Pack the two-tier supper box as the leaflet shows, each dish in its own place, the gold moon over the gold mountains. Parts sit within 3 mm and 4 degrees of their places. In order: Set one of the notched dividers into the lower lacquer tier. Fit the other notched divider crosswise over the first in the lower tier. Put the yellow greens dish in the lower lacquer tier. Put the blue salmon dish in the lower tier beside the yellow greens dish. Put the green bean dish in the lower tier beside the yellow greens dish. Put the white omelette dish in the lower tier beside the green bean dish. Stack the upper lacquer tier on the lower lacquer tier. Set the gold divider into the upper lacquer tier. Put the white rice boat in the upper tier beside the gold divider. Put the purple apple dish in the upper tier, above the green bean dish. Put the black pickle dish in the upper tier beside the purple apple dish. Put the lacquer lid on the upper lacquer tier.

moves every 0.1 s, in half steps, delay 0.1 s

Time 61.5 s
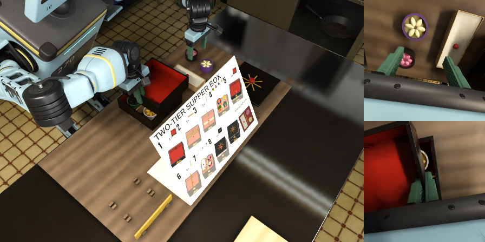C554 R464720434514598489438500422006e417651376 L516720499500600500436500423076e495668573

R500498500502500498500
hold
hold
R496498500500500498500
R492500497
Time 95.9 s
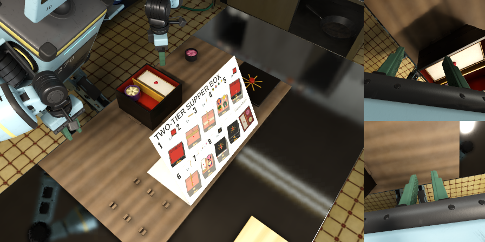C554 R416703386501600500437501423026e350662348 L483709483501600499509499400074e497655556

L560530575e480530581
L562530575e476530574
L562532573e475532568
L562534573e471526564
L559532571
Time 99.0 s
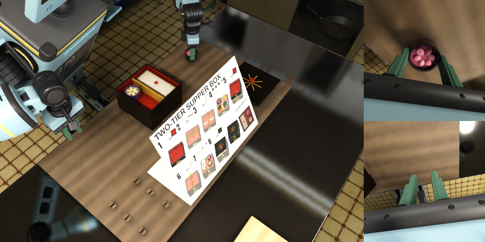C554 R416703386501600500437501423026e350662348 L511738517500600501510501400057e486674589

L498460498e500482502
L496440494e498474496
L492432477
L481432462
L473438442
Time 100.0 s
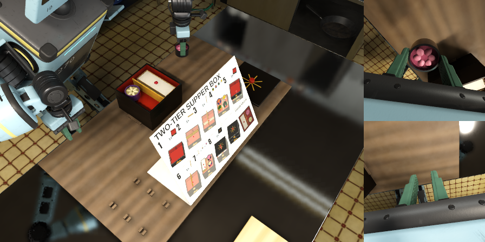C554 R416703386501600500437501423026e350662348 L499710493500600501509501400057e494660572

L457464414e515464417
L457470414498500500500e509466414
L457484412e505474410
L455498410e501480406
L455506408
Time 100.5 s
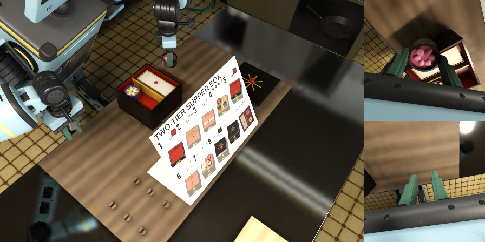C554 R416703386501600500437501423026e350662348 L487703469500600501509501400057e498652548

L455510408
L455514408
L455514410
L458512416e477496414
L463510429
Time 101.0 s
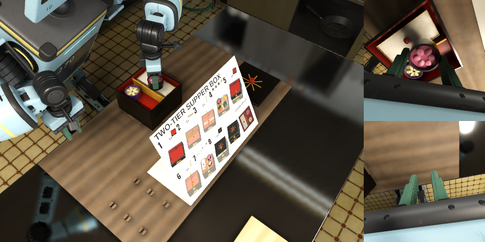C554 R416703386501600500437501423026e350662348 L475706444500600501509501400057e496651521

L474506450
L484504469
L495502486
hold
hold
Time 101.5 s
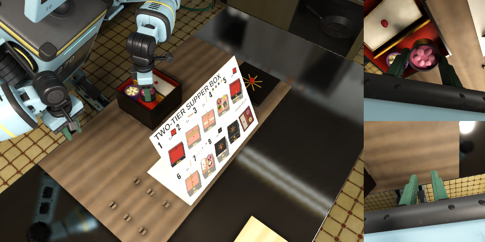C554 R416703386501600500437501423026e350662348 L470708434500600500509500400057e491651508

hold
L500506500
L500516500
L500534502
L500548502500498498500
L500552500
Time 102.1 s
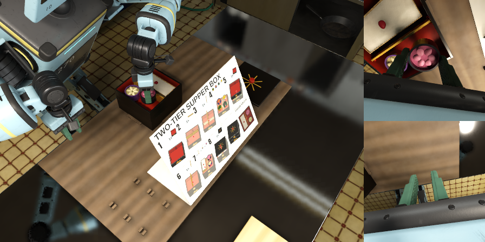C554 R416703386501600500437501423026e350662348 L470712434500600500509500400057e492653508

L498546500500500500500
L500532500
L500518500
L500508500
hold
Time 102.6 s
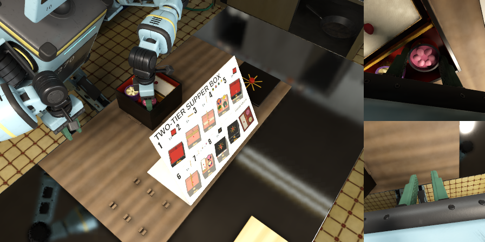C554 R416703386501600500437501423026e350662348 L470722434500600501510500401057e493658507

hold
L500502500500500500510
L500502500500500500505
hold
hold
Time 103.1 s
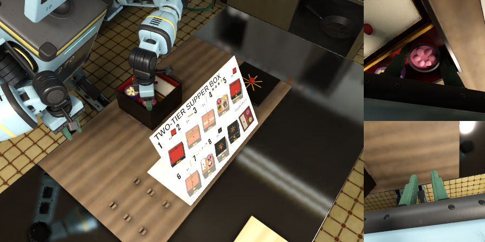C554 R416703386501600500437501423026e350662348 L470723434500600500510500401062e493659507

L500494500
L500486500
L500468500
L502446500
L511436509e495462516
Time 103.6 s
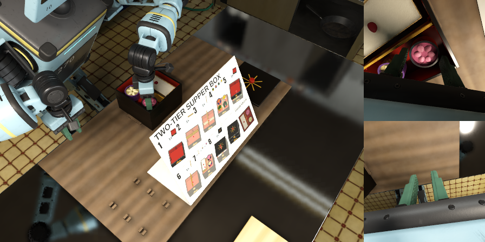C554 R416703386501600500437501423026e350662348 L470718434500600500510500400062e493657507

L525440520500500498500
L543460536
L562484551500500496500
L575504564500500494482
L583512569500500494500
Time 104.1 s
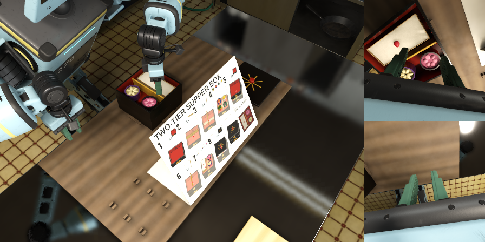C554 R416703386501600500437501423026e350662348 L481707443503600500510500400061e495651517

L583516569502500494500
L583516569502500494500e512510573
L583516569500500494500e508510571
L585514571500500494500e506514571
L585516567503500492500e503514560
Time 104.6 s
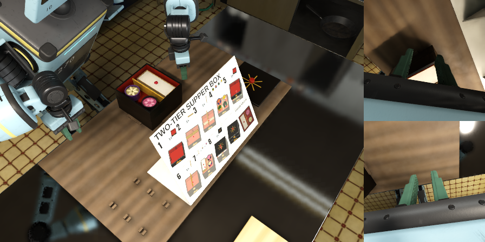C554 R416703386501600500437501423026e350662348 L504711462509600500510500400044e499654537

L588516559503500492500e502516546
L591516543500500494500e501516532
L596516526500500494500e503516508
L603516512501500492500e505516488
L606514500501500492500e507514466
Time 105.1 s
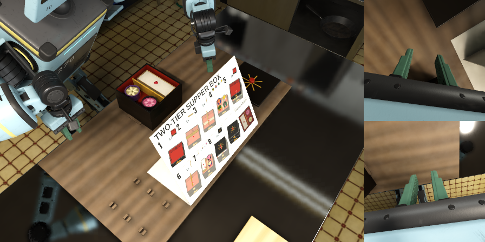C554 R416703386501600500437501423026e350662348 L530715475514599501510500400044e500659548

L607516492501500492500e506514454
L607514490501500492500
L605514490501500492500
L595514489500500494500
L575508492500500494500
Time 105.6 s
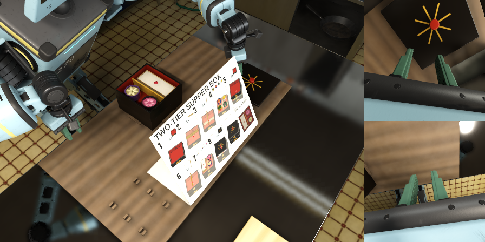C554 R416703386501600500437501423026e350661348 L559720473520598502510500401044e501664535

L551504494
L529502494
hold
L502500498500500498500
hold
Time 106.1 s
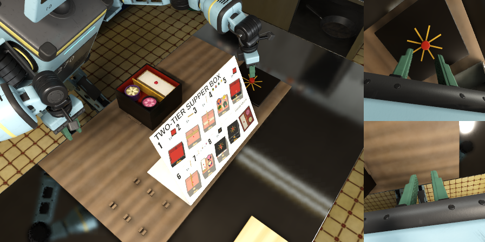C554 R416703386501600500437501423026e350661348 L569721472522598502510500400044e500668524

hold
L502510498
L506524498
L510542499500500498500
L514550499
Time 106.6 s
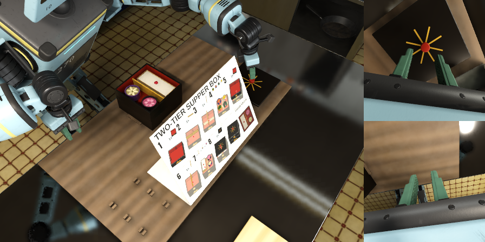C554 R416703386501600500437501423026e350661348 L570724472522597502510500401044e500669523

L512550499
L510540499
L508526499
L504514498
L502506500
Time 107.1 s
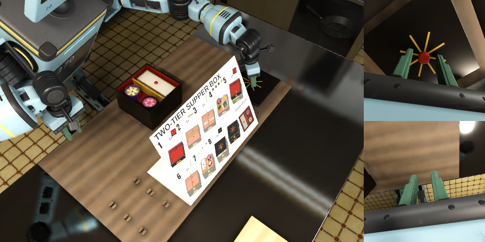C554 R416703386501600500437501423026e350661348 L573735472523597502510500401044e500676519

hold
hold
L500500500500500500460
L500498500500500500460
L500498500500500500465
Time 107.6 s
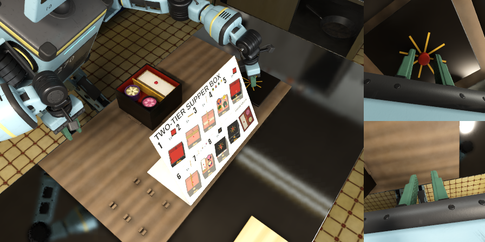C554 R416703386501600500437501423026e350661348 L573736472523597502510500401028e500677519

hold
hold
L500494500
L500486500
L498468500
L494450500
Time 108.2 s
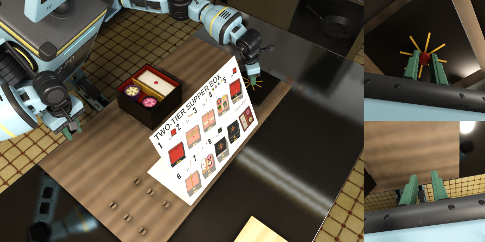C554 R416703386501600500437501423026e350661348 L573735472523597502510500401021e500676519

L482438501
L464438501
L444448504
L425462504
L409470507
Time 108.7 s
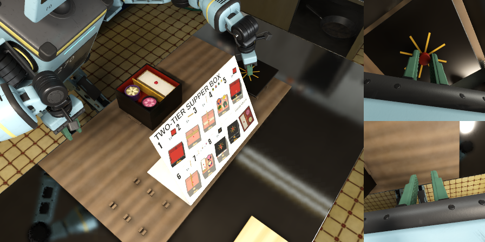C554 R416703386501600500437501423026e350661348 L565720472524597502510500401021e501666529

L401474506e495466566
L399476506e494470552
L397476504e493476544
L398476502e491476535
L398478500e492478525
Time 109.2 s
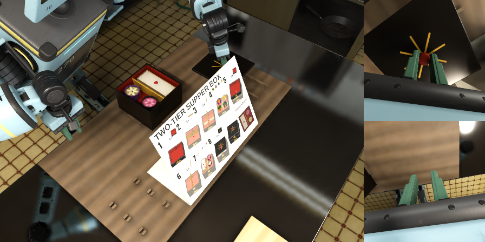C554 R416703386501600500437501423026e350662348 L539712474524597502510500401021e500658545

L400478490500500502500e493478509
L404480476e495478492
L407484465500500502500e496480472
L407484455e495478458
L408484449e494478447
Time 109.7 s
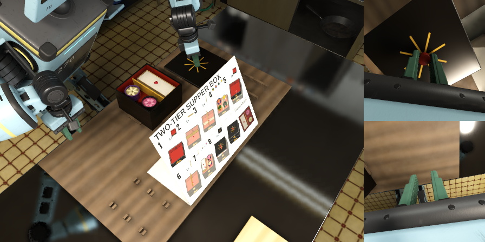C554 R416703386501600500437501423026e350662348 L512707470524597502510500400021e498652546

L410488449e491476441
L412494451
L414502451
L421510456
L431516462
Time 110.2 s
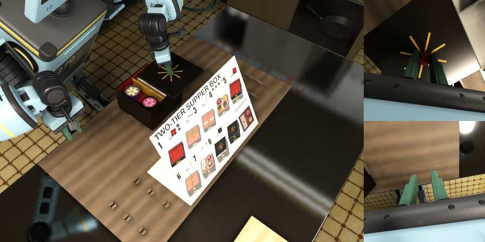C554 R416703386501600500437501423026e350662348 L488705457524597503510500401021e496646529

L450514472
L467510481
L485506493
hold
hold
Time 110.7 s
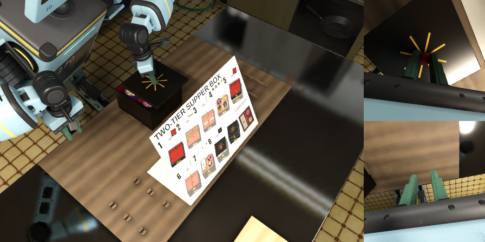C554 R416703386501600500437501423026e350662348 L476709450523597503510500400021e493647519

hold
L496498498
L488500497e494492494
L480500496
L474500498
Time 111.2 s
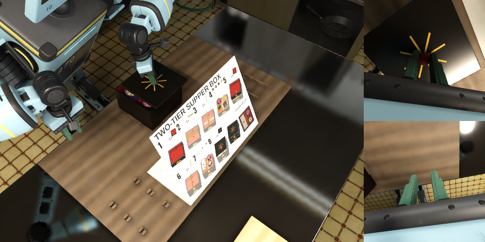C554 R416703386501600500437501423026e350662348 L475709450523597503510500400021e493646518

L476502498500500498500
L480506498
L488510497
L496512500
L500510500
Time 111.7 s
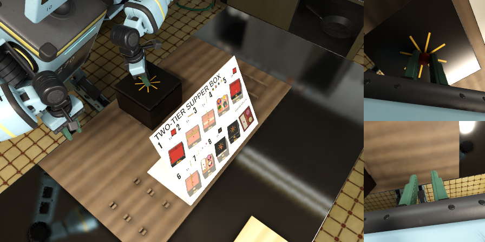C554 R416703386501600500437501423026e350662348 L469710449524597503510500401021e492646515

L500506500
L498504500
L498504500
hold
hold
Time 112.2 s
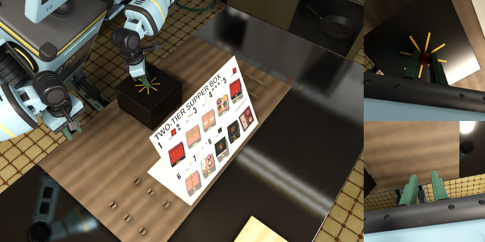C554 R416703386501600500437501423026e350662348 L469712449524597503510500401021e492647514

L500502500500500500523
hold
hold
hold
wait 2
L500494500
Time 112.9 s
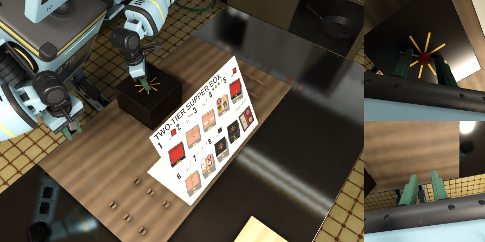C554 R416703386501600500437501423026e350662348 L469713449524597503510501401044e492647514

L500482500
L504466502
L507450509500500502500
L516448521500500504500
L529456538500500506500e508484555
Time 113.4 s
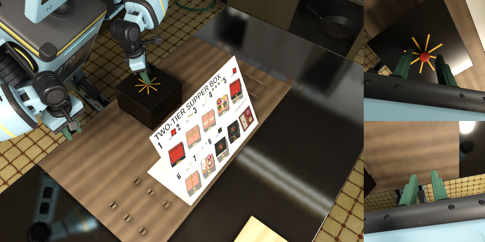C554 R416703386501600500437501423026e350662348 L470704450523597503510500401044e492644517

L544470554499500508500e514494575
L555486569499500508500
L560496577499500510500
L562498579499500512500
L562500579501500510500
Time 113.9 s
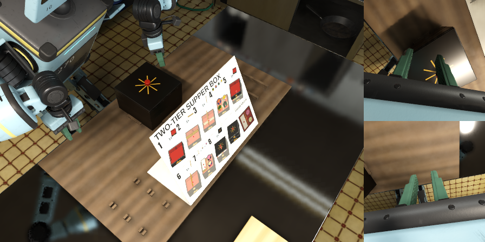C554 R416703386501600500437501423026e350662348 L484698468515599501510500400044e496645538

L560500579501500510500e499526592
L560498579499500510500e491522588
L562498579499500510500e487524583
L558498575499500510500
L553500566499498510500
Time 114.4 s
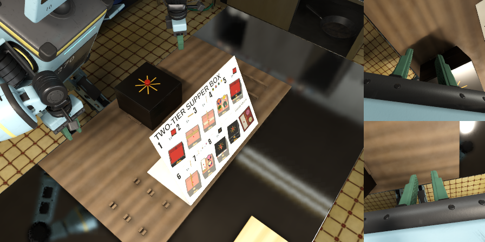C554 R416703386501600500437501423026e350662348 L501698490505600500509500400044e495653564

L540500551502498506500
L527498534502500504500
L515498519
hold
hold
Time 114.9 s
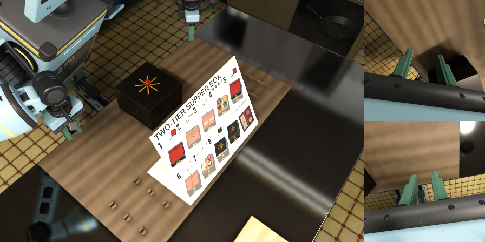C554 R416703386501600500437501423026e350662348 L509698500500600500510500400044e492658574

hold
hold
hold
hold
hold
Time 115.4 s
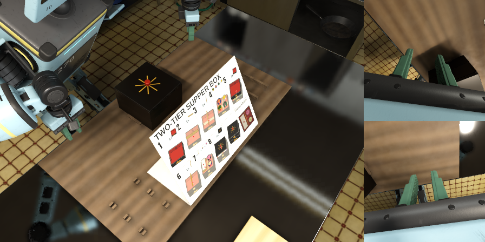C554 R416703386501600500437501423026e350662348 L509698500500600500510500400044e492658574

hold
hold
hold
hold
hold
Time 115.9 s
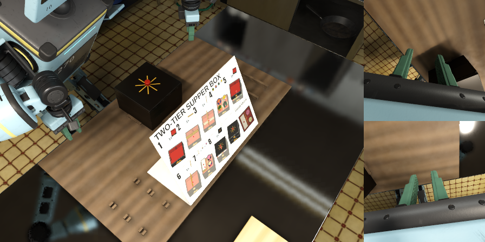C554 R416703386501600500437501423026e350662348 L509698500500600500510500400044e492658574

done
